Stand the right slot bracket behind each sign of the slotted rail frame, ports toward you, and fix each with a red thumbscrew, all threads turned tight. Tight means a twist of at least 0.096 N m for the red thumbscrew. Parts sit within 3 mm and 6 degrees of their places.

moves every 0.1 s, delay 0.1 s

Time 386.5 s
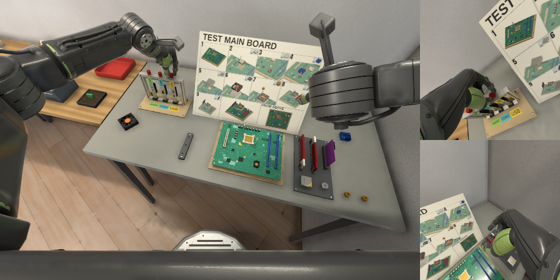C556 R562579330490582556597496523019t515523625i515570625m506544574r490540566l479539560e612521282 L467607395500600500473500404000t505462624i525443625m507455570r490458561l478459556e414552310 E500556

Lt505506500i495494500
Lt511506500i490494500
Lt512505500i490496500
Lt508499499i494501499
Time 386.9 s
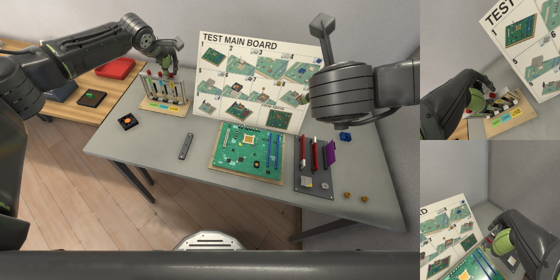C556 R562579330490583556597496523019t515523625i515570625m506544574r490540566l479539560e612521282 L467608395500600500473500404006t511467624i520436625m507455570r490458561l478459556e414552310 E500556

Lt503492498i498509498
Lt501486497i501514497
Lt498486497i502514497
hold
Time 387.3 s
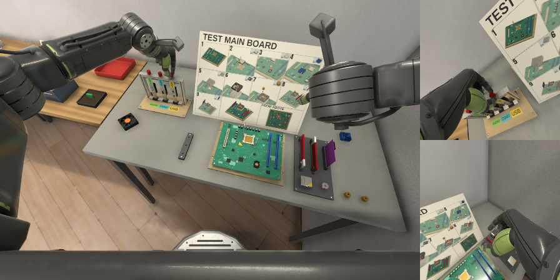C556 R562578330490582556597496523019t515523625i515570625m506544574r490540566l479539560e612521282 L467608395500600500473500404002t516464624i516440624m507455570r490458561l478459556e414552310 E500556

Lt498487496i502513496
Lt499486495i503513495
Lt499485495
Li503514495
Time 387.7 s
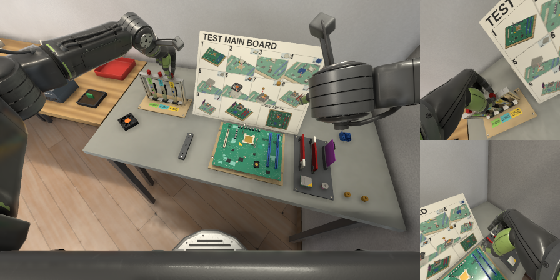C556 R562579330490582556597496523019t515523625i515570625m506544574r490540566l479539560e612521282 L467607395500600500473500404001t513464624i517441625m507455570r490458561l478459556e414552310 E500556

Lt500484496i503514495
hold
Lt502484496
Lt497497500i502502500
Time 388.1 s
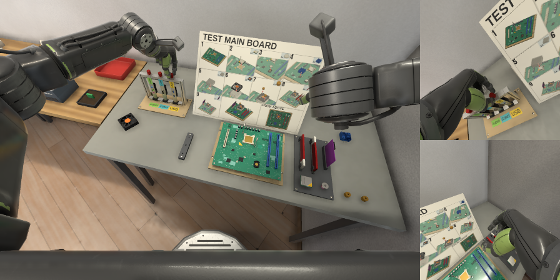C556 R562578330490582556597496523019t515523625i515570625m506544574r490540566l479539560e612521282 L467607395500600500473500404000t509462624i523443625m507455570r490458561l478459556e414552310 E500556

Lt496499500i503500500
Lt495501500i504498500
Lt497502500i502497500
Lt503505500i498495500
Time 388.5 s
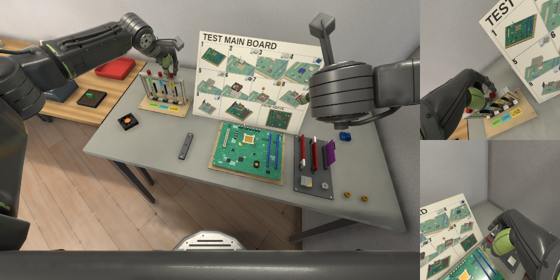C556 R562579330490583556597496523019t515523625i515570625m506544574r490540566l479539560e612521282 L467608395500600500473500404000t503462624i527443625m507455570r490458561l478459556e414552310 E500556

Lt509506500i492494500
Lt512505500i489495500
Lt510502499i492499500
Lt505495498i496505499
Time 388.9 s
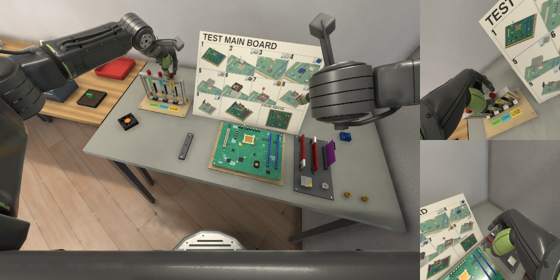C556 R562578330490582556597496523019t515523625i515570625m506544574r490540566l479539560e612521282 L467608395500600500473500404007t513467624i518436625m507455570r490458561l478459556e414552310 E500556

Lt502488497i500512497
Lt501485496i502515496
Lt498487496
Lt498487496i503513496
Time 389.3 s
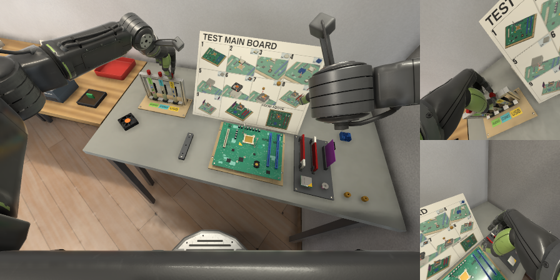C556 R562578330490582556597496523019t515523625i515570625m506544574r490540566l479539560e612521282 L467608395500600500473500404002t516464623i516440624m507455570r490458561l478459556e414552310 E500556

Lt498486496
Li503513495
Lt499485496i503514495
Lt499484496
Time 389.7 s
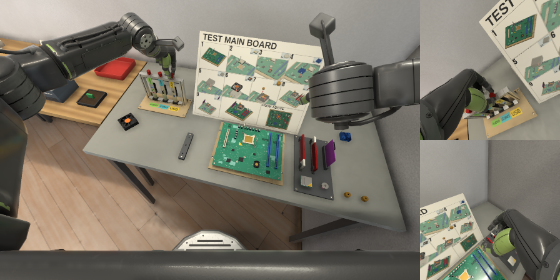C556 R562578330490582556597496523019t515523625i515570625m506544574r490540566l479539560e612521282 L467607395500600500473500404001t513464624i518441625m507455570r490458561l478459556e414552310 E500556

hold
Lt501484496i500514495
hold
Lt497498500i503501500
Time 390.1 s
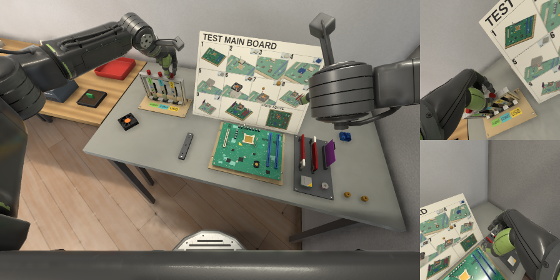C556 R562579330490582556597496523019t515523625i515570625m506544574r490540566l479539560e612521282 L467607395500600500473500404000t508462624i522443625m507455570r490458561l478459556e414552310 E500556

Lt495501500i505498500
Lt496502500
Lt501504500i501496500
Lt507506500i495494500
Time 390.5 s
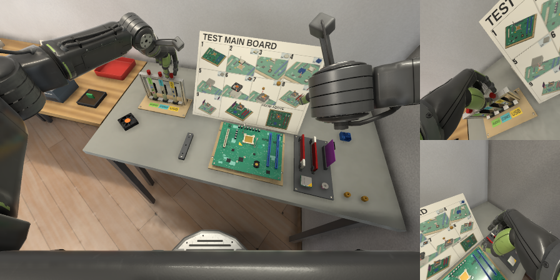C556 R562579330490583556597496523019t515523625i515570625m506544574r490540566l479539560e612521282 L467608395500600500473500404000t503462624i526442625m507455570r490458561l478459556e414552310 E500556

Lt511506500i490494500
Lt511504499i490496500
Lt507498499i494503500
Lt503490498i499510498
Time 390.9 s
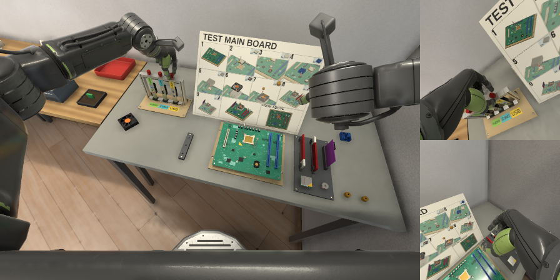C556 R562578330490582556597496523019t515523625i515570625m506544574r490540566l479539560e612521282 L467608395500600500473500404008t515468624i517436625m507455570r490458561l478459556e414552310 E500556

Lt501485497i502515497
Lt498486496i502514496
hold
Lt498487496
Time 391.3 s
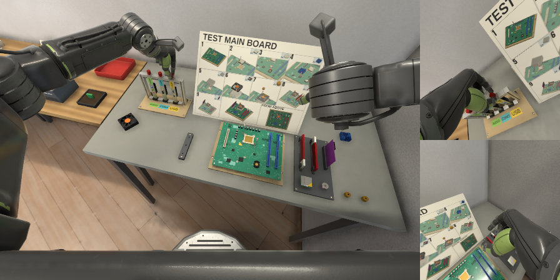C556 R562578330490582556597496523019t515523625i515570625m506544574r490540566l479539560e612521282 L467607395500600500472500404001t515464624i516440625m507455570r490458561l478459556e414552310 E500556

Lt498486496i503514495
Lt499485496i504514495
Lt499484496
Li503514495
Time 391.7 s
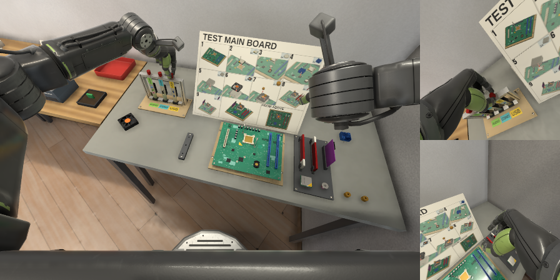C556 R562578330490582556597496523019t515523625i515570625m506544574r490540566l479539560e612521282 L467607395500600500473500404001t512464624i519441625m507455570r490458561l478459556e414552310 E500556

Lt501484496
Li501514495
Lt497497500i502502500
Lt496500500i504499500
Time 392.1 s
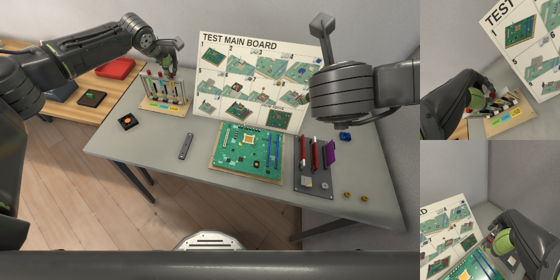C556 R562579330490582556597496523019t515523625i515570625m506544574r490540566l479539560e612521282 L467607395500600500473500404000t507461624i524444625m507455570r490458561l478459556e414552310 E500556

Lt495502500i504498500
Lt499503500i502497500
Lt504506500i497495500
Lt510506500i491494500
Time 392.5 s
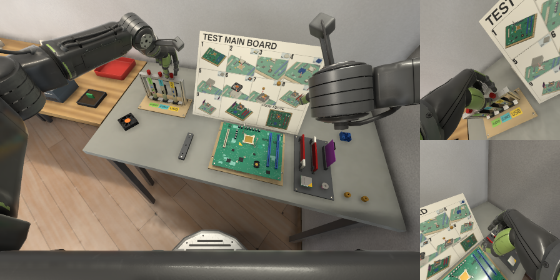C556 R562579330490583556597496523019t515523625i515570625m506544574r490540566l479539560e612521282 L467608395500600500473500404000t503463624i527441625m507455570r490458561l478459556e414552310 E500556

Lt512505500i489495500
Lt508501499i492500500
Lt504493498i497507499
Lt502487497i501514497
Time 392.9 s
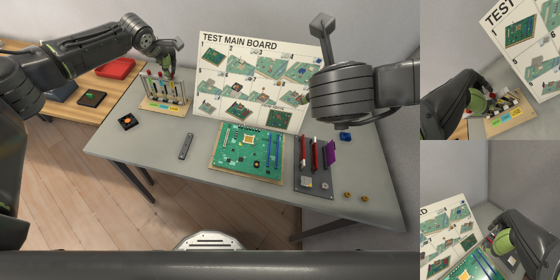C556 R562578330490582556597496523019t515523625i515570625m506544574r490540566l479539560e612521282 L467608395500600500473500404006t516467624i516437625m507455570r490458561l478459556e414552310 E500556

Lt501485496i502515496
Lt498487496
Lt498487496
Lt498486496i503513495
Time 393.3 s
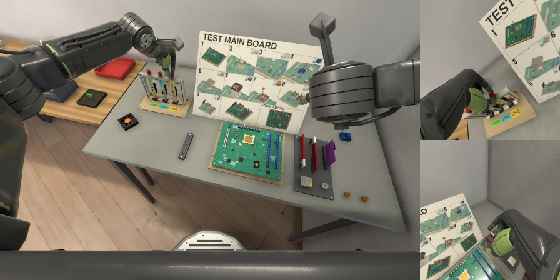C556 R562578330490582556597496523019t515523625i515570625m506544574r490540566l479539560e612521282 L467608395500600500473500404002t515464624i516441625m507455570r490458561l478459556e414552310 E500556

Lt499485496i504514495
Lt499484496
Li503514495
Lt502484496
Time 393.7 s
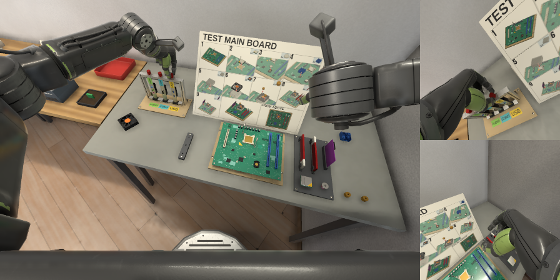C556 R562578330490582556597496523019t515523625i515570625m506544574r490540566l479539560e612521282 L467607395500600500473500404000t511463624i520441625m507455570r490458561l478459556e414552310 E500556

Li501514495
Lt503485496
Lt496499500i503501500
Lt494501500i504498500
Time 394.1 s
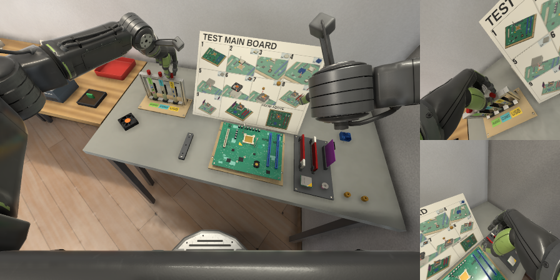C556 R562578330490582556597496523019t515523625i515570625m506544574r490540566l479539560e612521282 L467607395500600500473500404000t507461624i524444625m507455570r490458561l478459556e414552310 E500556

Lt496502500i503497500
Lt501505500i499495500
Lt508506500i493494500
Lt512506500i489495500
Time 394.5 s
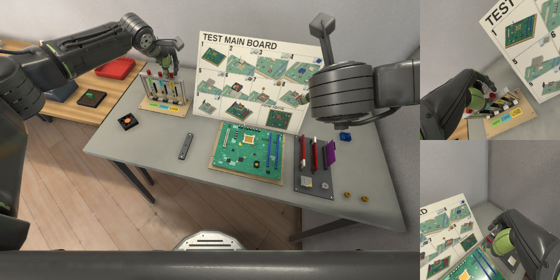C556 R562579330490583556597496523019t515523625i515570625m506544574r490540566l479539560e612521282 L467608395500600500473500404003t506465624i524439625m507455570r490458561l478459556e414552310 E500556

Lt511503500i491498500
Lt506497499i496504499
Lt502489497i500511498
Lt501485496i502515496
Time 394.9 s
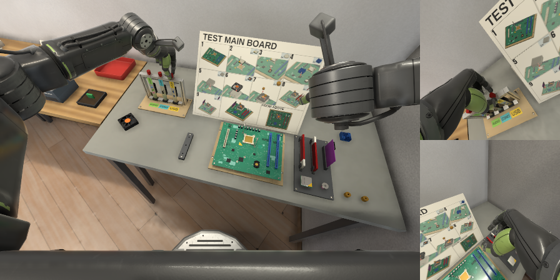C556 R562578330490582556597496523019t515523625i515570625m506544574r490540566l479539560e612521282 L467608395500600500473500404004t516466624i516438624m507455570r490458561l478459556e414552310 E500556

Lt498486496i502514496
hold
Lt498486496
Li503513495
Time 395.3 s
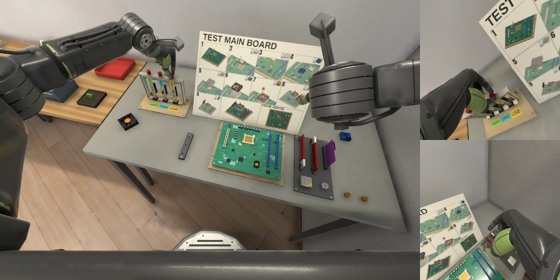C556 R562579330490582556597496523019t515523625i515570625m506544574r490540566l479539560e612521282 L467608395500600500473500404001t514464624i516441625m507455570r490458561l478459556e414552310 E500556

Lt499485495
Lt500484496i504514496
hold
Lt501484497
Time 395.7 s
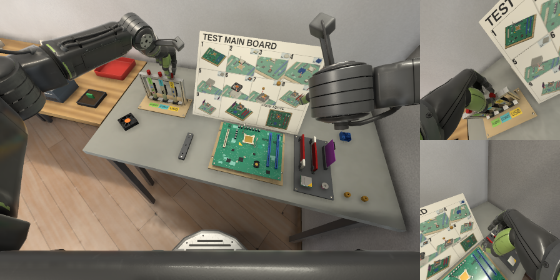C556 R562578330490582556597496523019t515523625i515570625m506544574r490540566l479539560e612521282 L467607395500600500473500404000t510463624i521442625m507455570r490458561l478459556e414552310 E500556

Lt503484496i500514495
Lt497497499i503502499
Lt495500499i505499499
Lt495501499i504498499
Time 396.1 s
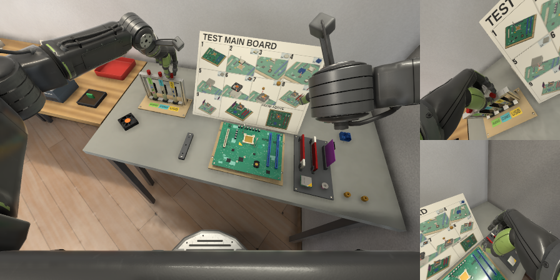C556 R562579330490582556597496523019t515523625i515570625m506544574r490540566l479539560e612521282 L467607395500600500473500404000t506461624i525444625m507455570r490458561l478459556e414552310 E500556

Lt499504500i501496500
Lt505506500i495494500
Lt511506500i490494500
Lt511505500i489496500
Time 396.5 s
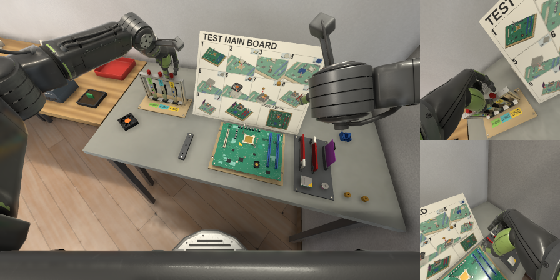C556 R562579330490583556597496523019t515523625i515570625m506544574r490540566l479539560e612521282 L467608395500600500473500404003t506465624i524439624m507455570r490458561l478459556e414552310 E500556

Lt508499499i494501500
Lt504492498i498508499
Lt501486497i501514497
Lt498486497i502515497
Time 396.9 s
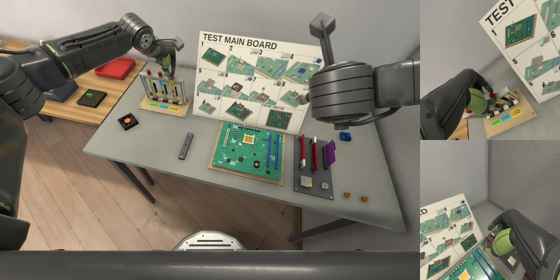C556 R562578330490582556597496523019t515523625i515570625m506544574r490540566l479539560e612521282 L467608395500600500473500404003t516465623i516439624m507455570r490458561l478459556e414552310 E500556

Li502513496
Lt498487496
Lt499486496i503513495
Lt500485495i504513495
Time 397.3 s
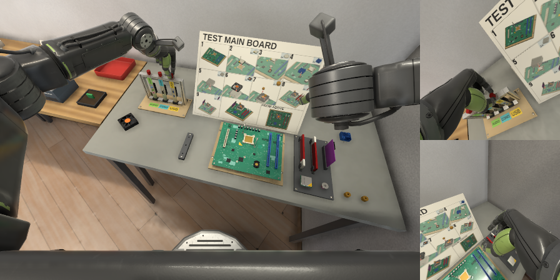C556 R562579330490582556597496523019t515523625i515570625m506544574r490540566l479539560e612521282 L467607395500600500473500404001t513464624i516441625m507455570r490458561l478459556e414552310 E500556

hold
Lt501484496i503514495
hold
Lt502484497
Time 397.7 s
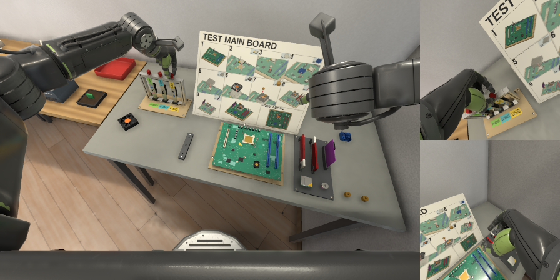C556 R562579330490582556597496523019t515523625i515570625m506544574r490540566l479539560e612521282 L467607395500600500473500404000t510462624i522443625m507455570r490458561l478459556e414552310 E500556

Lt497497500i501502500
Lt496500500i503500500
Lt495501500i504498500
Lt498502500i503497500
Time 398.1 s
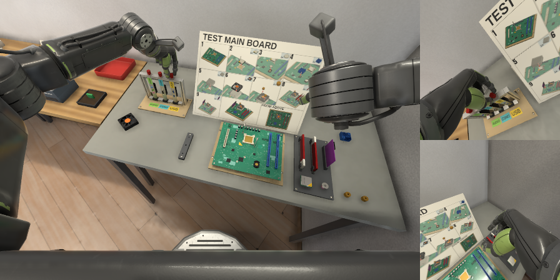C556 R562579330490583556597496523019t515523625i515570625m506544574r490540566l479539560e612521282 L467608395500600500473500404000t504461624i526443625m507455570r490458561l478459556e414552310 E500556

Lt503505500i498495500
L500499498t509506500i492494500
Lt512506500i489495500
Lt509502499i491499500
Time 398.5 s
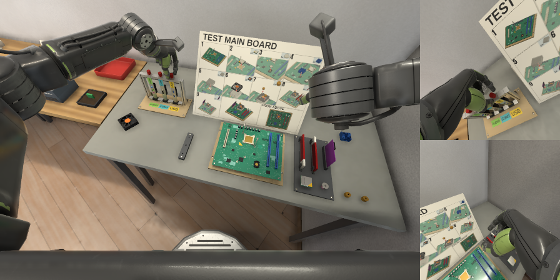C556 R562579330490582556597496523019t515523625i515570625m506544574r490540566l479539560e612521282 L467608395500600500473500404006t511467624i520436625m507455570r490458561l478459556e414552310 E500556

Lt505495498i496506499
Lt502488497i500513497
Lt501485496i502515496
Lt498487497i502514496
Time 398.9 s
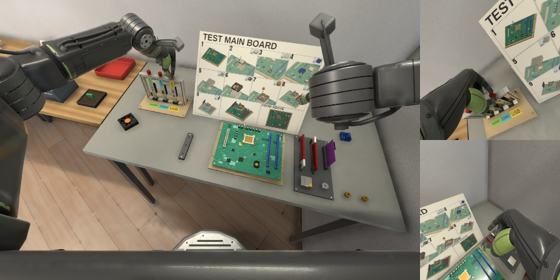C556 R562579330490582556597496523019t515523625i515570625m506544574r490540566l479539560e612521282 L467608395500600500473500404002t516465623i516440625m507455570r490458561l478459556e414552310 E500556

Lt498487496
Lt498486496i503514495
Li504514495
Lt499485496
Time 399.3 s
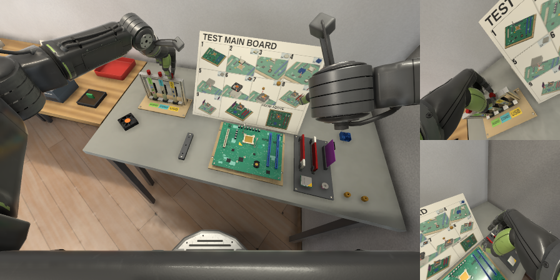C556 R562579330490582556597496523019t515523625i515570625m506544574r490540566l479539560e612521282 L467608395500600500473500404001t513464624i516441625m507455570r490458561l478459556e414552310 E500556

L499499499t500484496i503514495
hold
Lt502484496i501514495
hold
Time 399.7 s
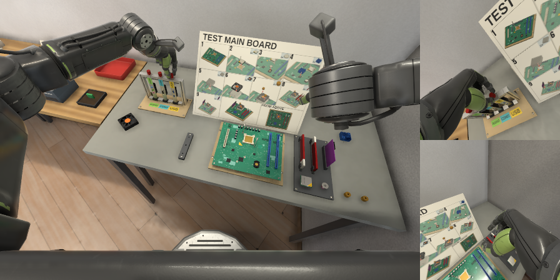C556 R562578330490582556597496523019t515523625i515570625m506544574r490540566l479539560e612521282 L467608395500600500473500404000t509462624i521442625m507455570r490458561l478459556e414552310 E500556

Lt497498500i503501500
Lt495501500i504499500
Lt496502500i504498500
Lt500504500i500496500
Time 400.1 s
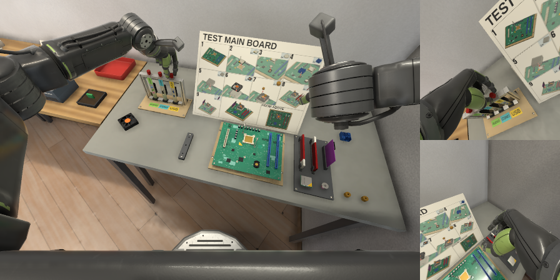C556 R562579330490583556597496523019t515523625i515570625m506544574r490540566l479539560e612521282 L467608395500600500473500404000t503461624i527443625m507455570r490458561l478459556e414552310 E500556

Lt506506500i494494500
Lt511506500i489494500
Lt511505500i490496500
Lt508498499i495502499
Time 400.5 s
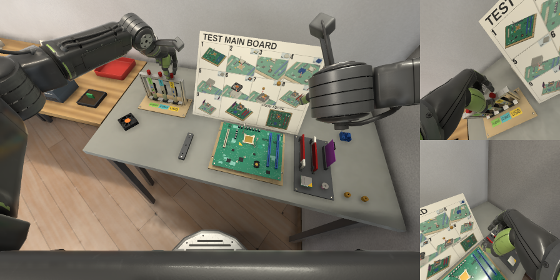C556 R562579330490582556597496523019t515523625i515570625m506544574r490540566l479539560e612521282 L467608395500600500473500404007t513467624i517436625m507455570r490458561l478459556e414552310 E500556

Lt504491498i500510498
Lt501485496i502515496
Lt498486496i502514496
hold
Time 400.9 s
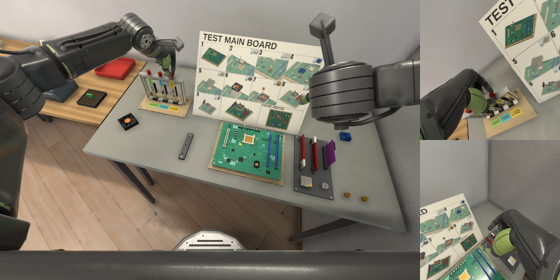C556 R562578330490582556597496523019t515523625i515570625m506544574r490540566l479539560e612521282 L467608395500600500473500404002t516464624i516440624m507455570r490458561l478459556e414552310 E500556

Lt498487496
Lt498486496i503514496
Lt499485496
Li504514496
